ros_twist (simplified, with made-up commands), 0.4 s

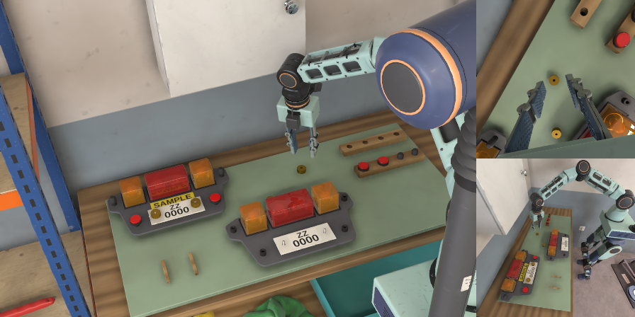R 664 82 99, 12 -12 -98, -67 -74 1, 42. Base. Camera -565 561 1187, 74 -18 -64, -30 -95 -8

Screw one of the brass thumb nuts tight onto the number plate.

twist: {linear: {x: 0.006, y: -0.001, z: -0.034}, angular: {x: 0.00, y: 0.00, z: 0.24}}
gripper: {position: 0.042}
cmd_vel: {linear: {x: 0.000, y: 0.000}, angular: {z: 0.000}}
